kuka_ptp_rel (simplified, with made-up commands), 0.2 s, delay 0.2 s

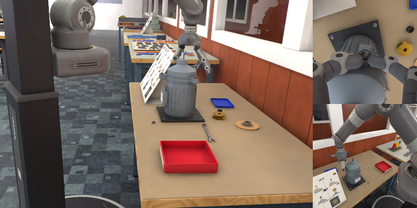R joints -22 40 -22 95 4 56 24, 641 54 210, 0 0 -100, 68 -73 0, 7, tips 0 -15 158, 30 102 173, 0 15 160, -30 100 174. Torso joints 762. Base. Camera -317 -1035 488, 55 77 -31, 82 -57 4

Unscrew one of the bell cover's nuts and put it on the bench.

PTP_REL {A1 -1.48, A2 0.54, A3 -2.39, A4 0.12, A5 1.95, A6 0.76, A7 8.88}
GRIP(0.0)
SET_thumb({thumb_x 0.0, thumb_y 1.4, thumb_z -1.1})
SET_index({index_x 0.0, index_y -8.5, index_z 7.1})
SET_middle({middle_x 0.0, middle_y -3.3, middle_z -1.7})
SET_ring({ring_x 0.0, ring_y -8.5, ring_z 6.9})
